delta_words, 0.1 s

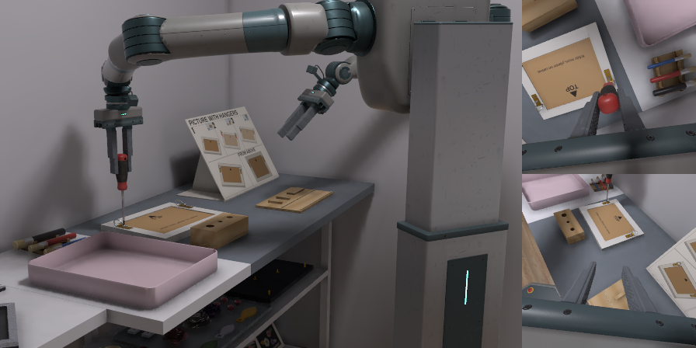R 80 336 2134, -64 71 -29, -41 1 91, 50. L -384 392 1880, 0 100 0, -69 0 -73, 33. Base. Camera 580, 0 21 98, 100 0 0

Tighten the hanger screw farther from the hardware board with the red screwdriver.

R right 0 L right 1 down 4 near 1 cw 36 close 32 B500500500
